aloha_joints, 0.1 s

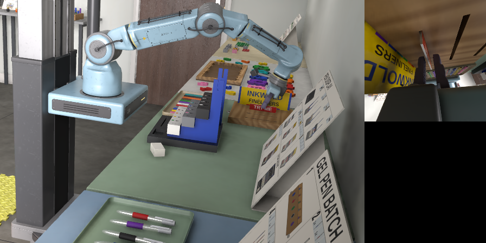R joints 0 65 22 55 -47 99 -12, 669 102 48, -34 -1 -94, 0 -100 1, 15. Torso joints 470. Base. Camera 667 -1573 494, -17 93 -31, 97 21 9
[0.005, 1.133, 0.387, 0.964, -0.816, 1.733, -0.211, 0.21, 0.470, 0.000, 0.000, 0.000]

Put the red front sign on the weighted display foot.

[0.009, 1.138, 0.387, 0.967, -0.811, 1.719, -0.208, 0.17, 0.471, 0.000, 0.000, 0.000]
